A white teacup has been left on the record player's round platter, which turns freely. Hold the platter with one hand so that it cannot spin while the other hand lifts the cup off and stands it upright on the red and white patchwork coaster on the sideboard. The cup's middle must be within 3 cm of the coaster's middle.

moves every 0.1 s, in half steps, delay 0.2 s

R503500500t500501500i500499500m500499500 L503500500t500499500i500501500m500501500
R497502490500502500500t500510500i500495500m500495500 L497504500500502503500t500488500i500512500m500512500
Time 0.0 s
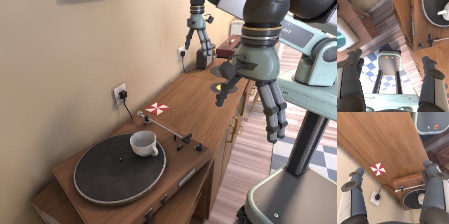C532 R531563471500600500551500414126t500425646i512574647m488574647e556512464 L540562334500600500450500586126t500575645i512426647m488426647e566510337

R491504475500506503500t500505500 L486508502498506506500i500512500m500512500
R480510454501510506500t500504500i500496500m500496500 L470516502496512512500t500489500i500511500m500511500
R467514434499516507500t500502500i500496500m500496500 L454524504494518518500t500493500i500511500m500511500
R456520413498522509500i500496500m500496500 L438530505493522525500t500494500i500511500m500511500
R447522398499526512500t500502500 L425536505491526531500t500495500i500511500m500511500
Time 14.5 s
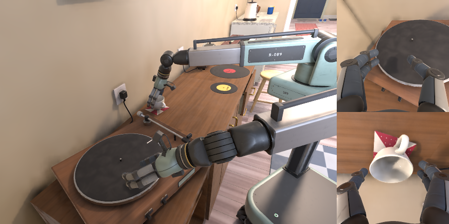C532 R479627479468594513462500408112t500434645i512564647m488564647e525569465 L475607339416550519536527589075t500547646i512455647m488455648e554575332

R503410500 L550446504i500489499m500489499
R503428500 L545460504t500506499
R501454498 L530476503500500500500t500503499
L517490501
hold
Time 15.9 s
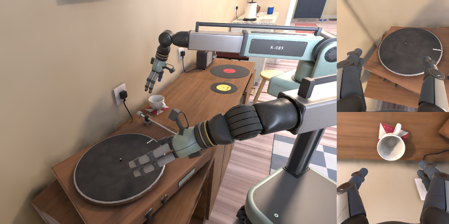C532 R479606479468594513462500408112t500434645i512564647m488564647e525550464 L486594340416550519536527589126t500575646i512426647m488426647e564562333

done
